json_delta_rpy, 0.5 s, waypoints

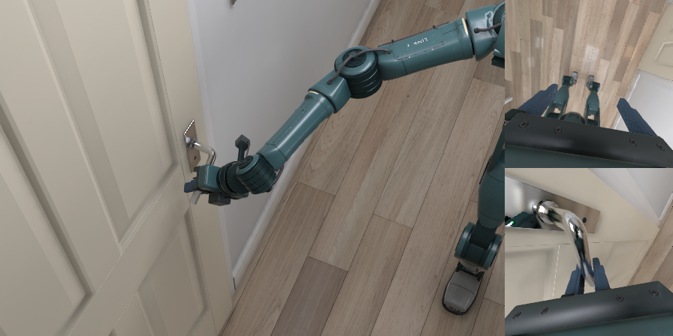R 493 -731 965, 1 -71 -70, -44 63 -64, 16. L 351 -21 1147, 0 0 -100, 0 -100 0, 110. Camera 1253 -184 2480, -48 -25 -84, -41 91 -4

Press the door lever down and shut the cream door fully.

{"right": {"position": {"x": -15.3, "y": -32.4, "z": -15.8}, "rotation": {"roll": 0.5, "pitch": 8.9, "yaw": 2.4}, "grip": 0.00}, "left": {"position": {"x": 0.6, "y": -1.6, "z": 0.0}, "rotation": {"roll": 0.1, "pitch": 0.1, "yaw": 0.0}}}
